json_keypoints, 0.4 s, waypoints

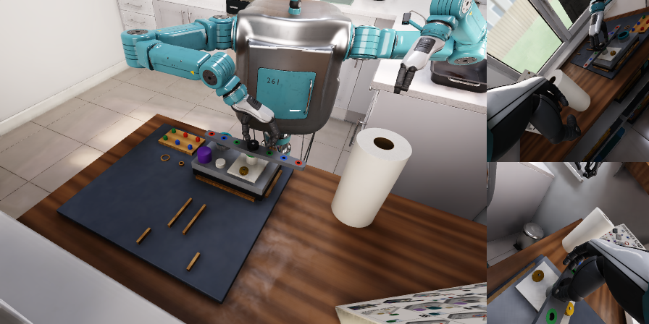R 437 -61 153, 1 4 -100, 18 98 4, 49, tips 16 14 124, 24 77 125, 6 78 125. L 330 298 280, 0 0 -100, -87 50 0, 12, tips 17 -27 106, 18 -66 108, 7 -43 74. Base. Camera 1066 -28 650, -72 -9 -68, -14 99 2
{"right": {"points": [435.5, -66.0, 272.6, 430.4, -94.6, 151.2, 443.1, -27.1, 154.2], "thumb": [15.7, 13.9, 124.2], "index": [23.8, 77.5, 125.2], "middle": [5.9, 77.7, 124.9]}, "left": {"points": [330.2, 298.0, 400.2, 315.6, 306.3, 280.3, 343.7, 290.1, 280.2], "thumb": [17.4, -27.3, 106.3], "index": [17.5, -66.1, 108.1], "middle": [6.6, -43.4, 74.1]}, "base": [0.0, 0.0, 0.000]}

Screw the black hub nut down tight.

{"right": {"points": [455.5, -74.3, 271.6, 451.9, -108.5, 151.7, 459.1, -41.2, 151.4], "thumb": [16.0, 14.4, 124.2], "index": [23.8, 77.5, 125.1], "middle": [5.9, 77.1, 124.9]}, "left": {"points": [330.5, 298.3, 400.2, 315.6, 306.6, 280.2, 344.1, 290.2, 280.1], "thumb": [17.4, -27.0, 106.8], "index": [18.1, -66.1, 108.1], "middle": [6.6, -43.1, 72.7]}, "base": [0.2, 0.2, 0.000]}
